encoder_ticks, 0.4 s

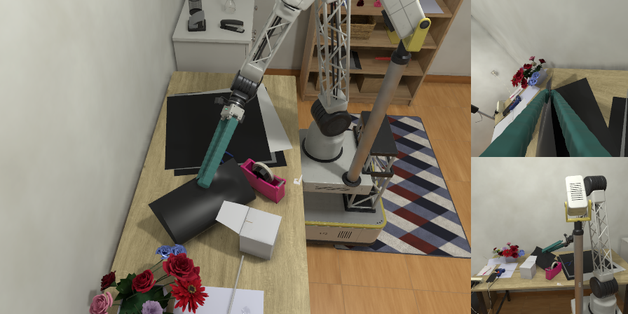R joints -17 8 146 112 48 73, 597 456 150, 33 82 -48, 52 -58 -63, 1. Torso joints 211. Camera 415 1228 1206, 5 -65 -76, -100 -7 0
1855,2138,3705,3327,2592,2880,1,211

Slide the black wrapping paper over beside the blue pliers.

1855,2138,3706,3328,2592,2879,0,211
